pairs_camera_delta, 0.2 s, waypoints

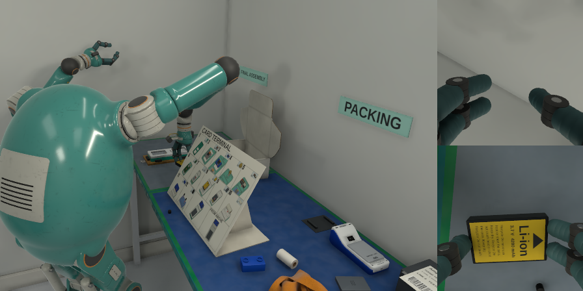R -150 70 1471, -4 93 36, -64 -31 71, 66, tips 0 -43 145, 12 40 146, -12 40 147. L -502 -449 1610, 55 -48 68, -56 -82 -13, 33, tips 0 26 146, 12 -24 147, -12 -25 147. Base. Camera 659, 4 -93 -35

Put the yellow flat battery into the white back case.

R: position x=-11 y=-14 z=+10 rotation rx=-0.4 ry=+8.9 rz=+3.4 grip=-15 thumb thumb_x=+0 thumb_y=+8 thumb_z=-1 index index_x=+0 index_y=-6 index_z=-1 middle middle_x=+0 middle_y=-6 middle_z=-1 | L: position x=+0 y=+0 z=+1 rotation rx=-0.1 ry=+0.0 rz=+0.0 grip=-1 thumb thumb_x=+0 thumb_y=+0 thumb_z=+0 index index_x=+0 index_y=+0 index_z=+0 middle middle_x=+0 middle_y=+0 middle_z=+0 | base forward=+0 left=+0 turn_left=+0.0
